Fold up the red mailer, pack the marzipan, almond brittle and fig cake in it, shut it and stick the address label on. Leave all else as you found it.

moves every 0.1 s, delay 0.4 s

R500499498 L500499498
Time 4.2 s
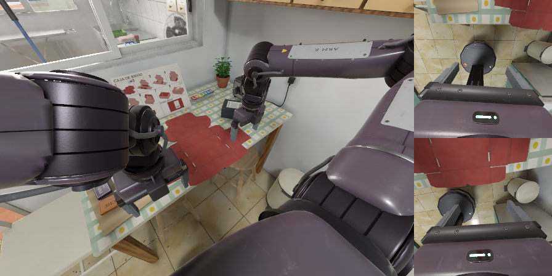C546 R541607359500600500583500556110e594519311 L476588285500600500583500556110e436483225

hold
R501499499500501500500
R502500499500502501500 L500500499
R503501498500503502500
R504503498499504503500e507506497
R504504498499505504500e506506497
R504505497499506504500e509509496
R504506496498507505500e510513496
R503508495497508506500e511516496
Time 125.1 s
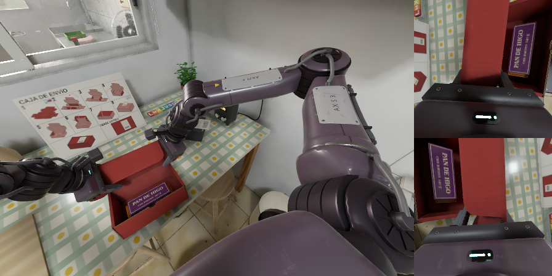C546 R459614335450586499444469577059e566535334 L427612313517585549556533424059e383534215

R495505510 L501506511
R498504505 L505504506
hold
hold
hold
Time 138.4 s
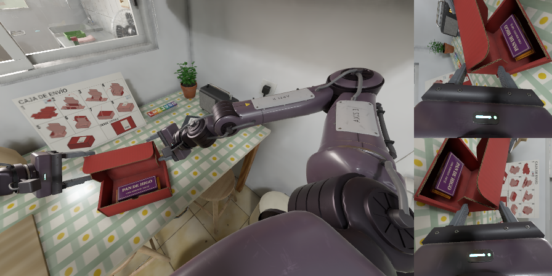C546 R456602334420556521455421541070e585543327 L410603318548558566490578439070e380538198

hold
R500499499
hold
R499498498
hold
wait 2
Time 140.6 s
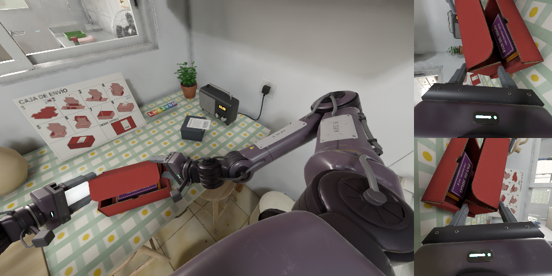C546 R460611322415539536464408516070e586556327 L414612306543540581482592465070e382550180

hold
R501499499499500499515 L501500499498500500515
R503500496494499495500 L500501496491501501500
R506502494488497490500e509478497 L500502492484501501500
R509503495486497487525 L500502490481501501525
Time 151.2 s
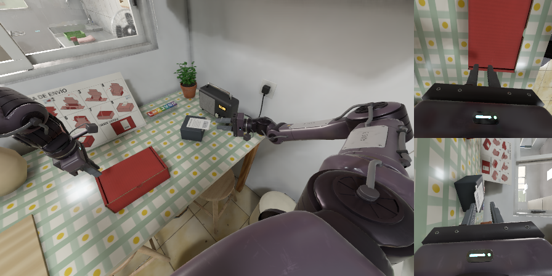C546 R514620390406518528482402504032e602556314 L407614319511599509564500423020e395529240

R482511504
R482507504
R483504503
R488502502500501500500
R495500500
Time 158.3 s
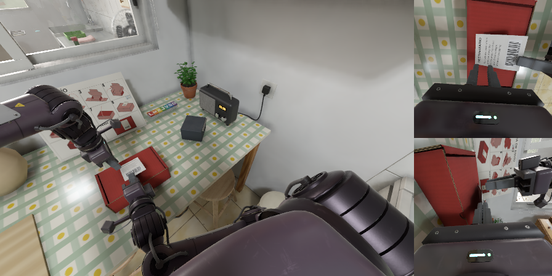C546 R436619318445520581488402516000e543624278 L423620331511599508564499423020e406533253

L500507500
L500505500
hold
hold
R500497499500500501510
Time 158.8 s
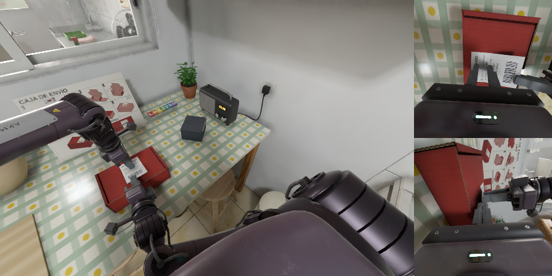C546 R436623318446521581487402516000e544625276 L427626334511599508564499423021e409537257

R500496499500500501509e501501493
R501496498e502502489
R501496497e503502491
Re502501492
R503498499e504501491
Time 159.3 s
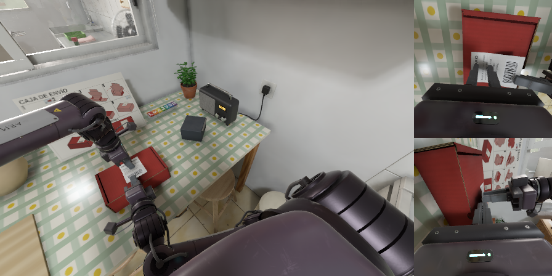C546 R436622318446521581487402517000e543625275 L427626334511599508564499423021e409537258

R512497497e512502488
R523494496500500500540e521501493 L500502499
R530491505500500500540e527499504 L501496499
R533488515500500500540 L503490496
R534485522500500500540 L510487488
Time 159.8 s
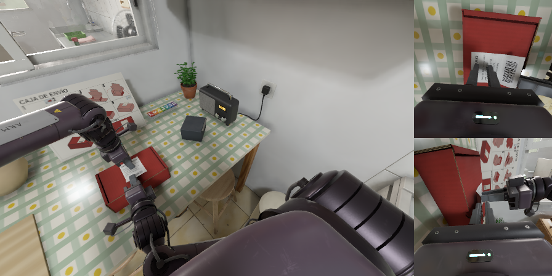C546 R437621317445520581488402516008e545626270 L427627335511599508564500423020e409537258

R535481524501500500540 L516488479
R533478524501500500540 L517493477
R532476524 L515499480
R531475524 L512507486
R529476523 L508512490
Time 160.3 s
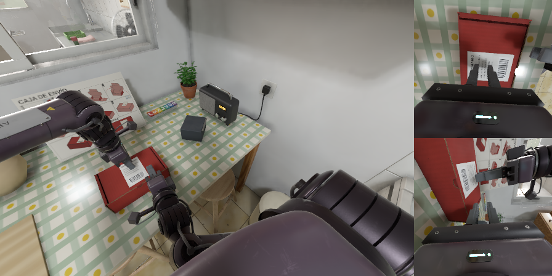C546 R456613325445520581488402516034e564623274 L431622329511599509564500423020e405534253

R518485513 L504512494
R506494503e504495508 L501511497e501503502
L500507498
hold
hold
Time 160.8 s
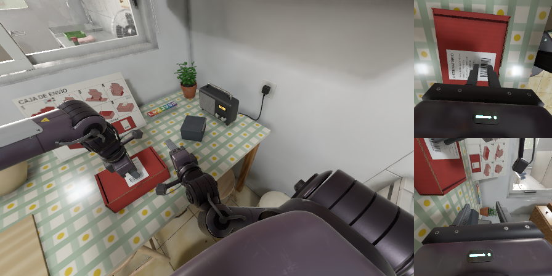C546 R471602337445521581487402516059e578616284 L436626323511599509564500423020e402536250

hold
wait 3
R499501500
hold
hold
hold
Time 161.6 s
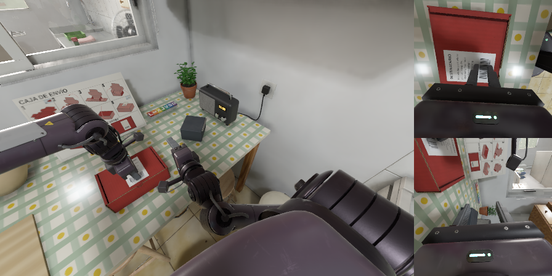C546 R471601337445520581488402516059e578616285 L436627323510599509564500423020e402536251

L496486496499500500540
L491469491
L483464485
L474471476
L469476473
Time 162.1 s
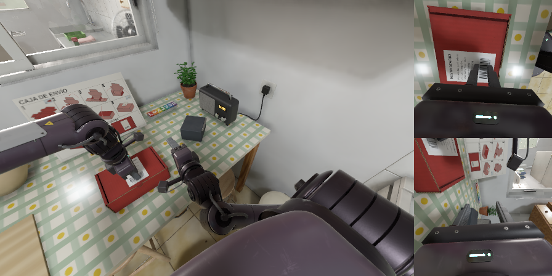C546 R471602338445520581488402516059e578615285 L436625322510599508564500423020e402535250

L468477472e485482467
L468477473e489478466
L470479474e491485469
L482488483e495494483
hold
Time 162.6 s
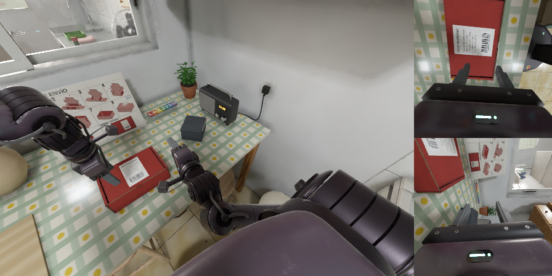C546 R471602338445520581487402516059e579615285 L422609311510599508564500423060e393526235

L500499500500500500500
hold
hold
hold
hold
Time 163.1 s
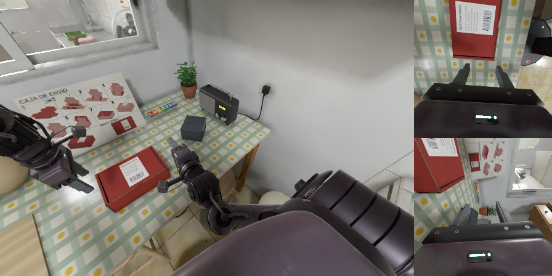C546 R471602338445520581487402516059e578616285 L413603304511599508564500423060e391521226

hold
L501499499
hold
L501499499
hold
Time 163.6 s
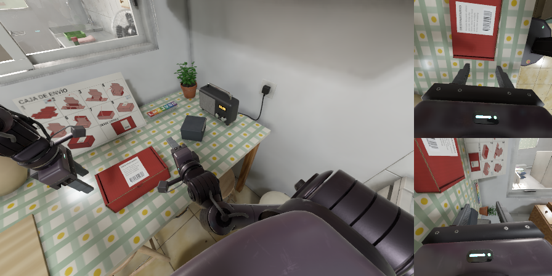C546 R471602338445520581488402516059e578616285 L413603304511599508564500423060e391521226

hold
hold
hold
hold
hold
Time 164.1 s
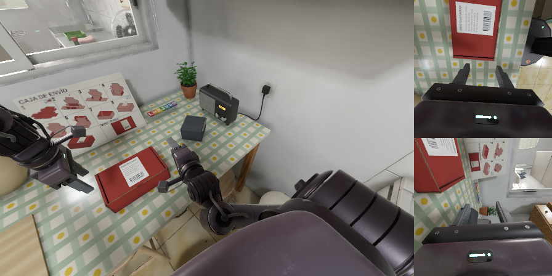C546 R471602338445520581487402516059e578616285 L413603304511599508564500423060e391521226

done
